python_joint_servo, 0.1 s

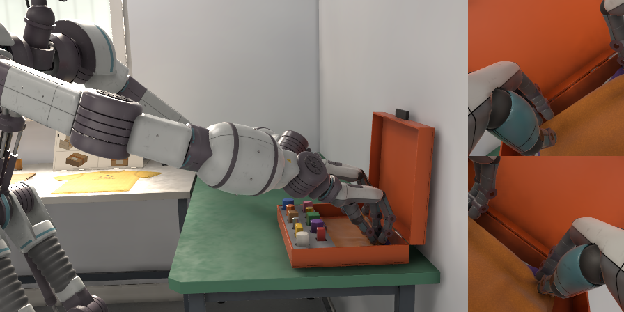R joints 99 11 -100 59 39 -19 51, 950 162 44, 29 21 -93, 76 54 36, 0, tips 21 50 155, 31 65 156, 5 65 155. L joints 57 39 -37 92 6 -59 55, 876 329 50, 33 8 -94, -91 -25 -34, 16, tips 21 -40 153, 30 -76 155, 6 -76 154. Torso joints 468. Camera 1138 -1027 461, -41 89 -18, 91 42 -4
right.servo_j([1.725, 0.186, -1.753, 1.035, 0.686, -0.337, 0.888])
right.gripper.move(0.000)
right.move_thumb(0.021, 0.050, 0.155)
right.move_index(0.031, 0.065, 0.156)
right.move_middle(0.005, 0.065, 0.155)
left.servo_j([0.993, 0.682, -0.646, 1.607, 0.097, -1.027, 0.957])
left.gripper.move(0.016)
left.move_thumb(0.021, -0.040, 0.153)
left.move_index(0.030, -0.076, 0.155)
left.move_middle(0.006, -0.076, 0.154)
torso.move(0.468)

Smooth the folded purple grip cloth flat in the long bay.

right.move_thumb(0.022, 0.068, 0.149)
right.move_index(0.030, 0.053, 0.151)
right.move_middle(0.006, 0.060, 0.153)
left.servo_j([0.988, 0.678, -0.646, 1.601, 0.090, -1.019, 0.960])
left.move_thumb(0.021, -0.039, 0.153)
left.move_index(0.030, -0.076, 0.154)
